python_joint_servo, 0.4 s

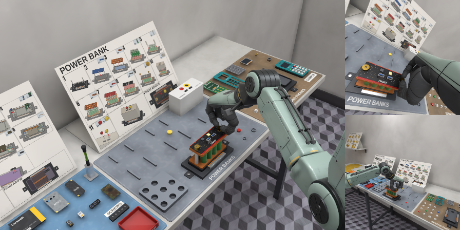R joints 22 -2 107 11 -69 -17, 538 -125 907, 0 1 -100, 100 -10 0, 1, tips 20 41 128, 24 70 131, 8 52 78, -13 49 70. Torso joints 780. Base. Camera -53 497 1665, 62 -46 -64, -62 -79 -3
arm.servo_j([0.384, -0.042, 1.871, 0.191, -1.211, -0.296])
arm.gripper.move(0.001)
arm.move_thumb(0.020, 0.041, 0.128)
arm.move_index(0.024, 0.070, 0.131)
arm.move_middle(0.008, 0.052, 0.078)
arm.move_ring(-0.013, 0.049, 0.070)
torso.move(0.780)
base.move(0.000, 0.000, 0.000)

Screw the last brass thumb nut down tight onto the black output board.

arm.servo_j([0.226, -0.068, 1.897, -0.201, -1.217, 0.335])
arm.gripper.move(0.000)
arm.move_thumb(0.023, 0.049, 0.125)
arm.move_index(0.025, 0.061, 0.126)
arm.move_middle(0.008, 0.053, 0.077)
arm.move_ring(-0.014, 0.052, 0.067)
